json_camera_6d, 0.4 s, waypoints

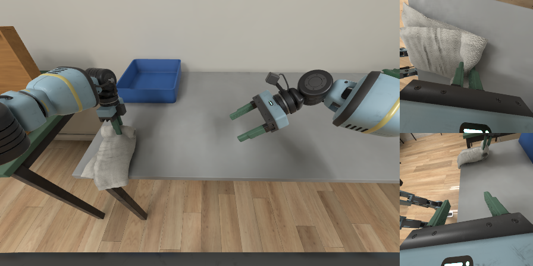R 115 -20 465, -82 44 36, -12 -75 65, 80. L -331 -12 637, 0 81 59, 0 -59 81, 12. Base. Head 0 49. Camera 519, 0 -66 -75
{"right": {"position": [0.115, -0.020, 0.465], "rotation": [-0.555, -0.492, -0.671, -0.123, -0.750, 0.650], "gripper": 0.080}, "left": {"position": [-0.331, -0.012, 0.637], "rotation": [-1.000, -0.001, -0.002, -0.001, -0.587, 0.809], "gripper": 0.012}, "base": [0.000, 0.000, 0.000], "head": [-0.001, 0.848]}

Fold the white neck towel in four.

{"right": {"position": [0.115, -0.020, 0.465], "rotation": [-0.555, -0.492, -0.671, -0.122, -0.750, 0.650], "gripper": 0.080}, "left": {"position": [-0.331, -0.015, 0.638], "rotation": [-1.000, 0.000, -0.002, -0.002, -0.608, 0.794], "gripper": 0.027}, "base": [0.000, 0.000, 0.000], "head": [-0.001, 0.845]}
